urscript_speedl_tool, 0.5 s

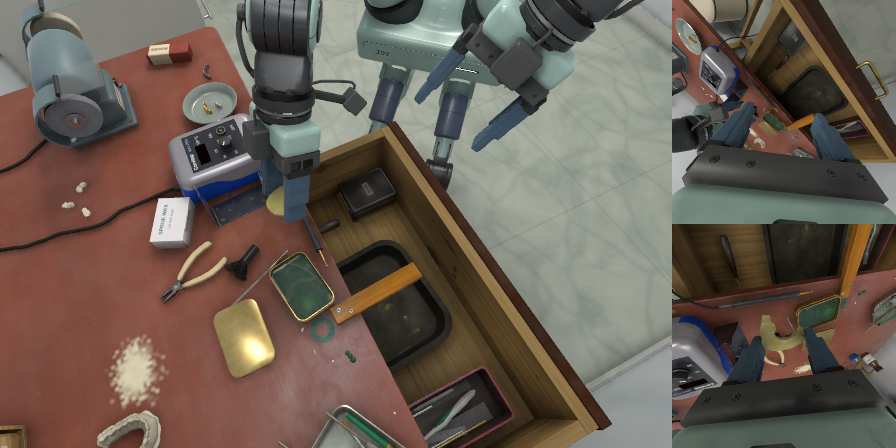R -91 449 264, -13 91 -38, 54 -26 -80, 57. L 128 364 325, -50 86 -8, 77 40 -49, 81. Camera 1343, -4 90 44, 100 4 0

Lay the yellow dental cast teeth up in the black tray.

speedl(in_tool([0.016, 0.012, -0.037, -0.36, 0.36, 0.28]), a=5) # right
rq_move(108) # right
speedl(in_tool([-0.031, -0.008, 0.037, 0.54, -0.36, 0.17]), a=5) # left
rq_move(35) # left
